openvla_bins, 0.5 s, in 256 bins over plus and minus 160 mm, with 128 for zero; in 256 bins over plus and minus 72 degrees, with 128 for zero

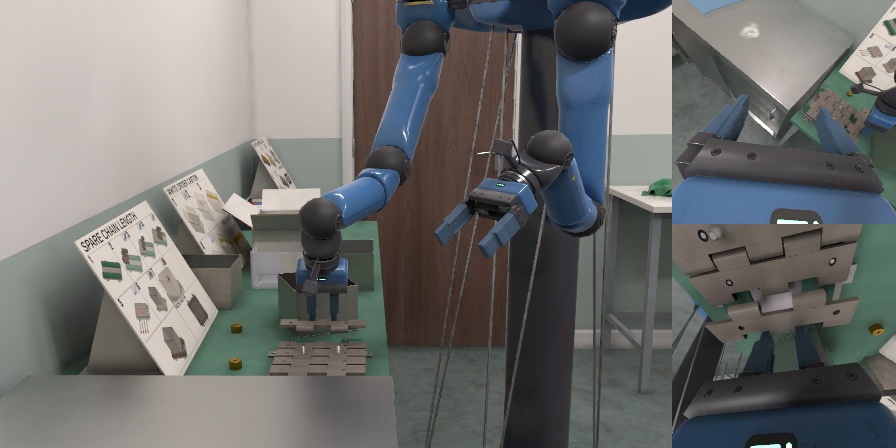R -24 180 1375, 1 85 53, -100 0 3, 31. L 204 26 1116, -69 66 -30, -52 -16 84, 94. Base. Camera 512, -1 -98 -19

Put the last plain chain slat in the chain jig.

128 137 130 128 128 128 1 128 128 128 128 128 128 255 128 128 128
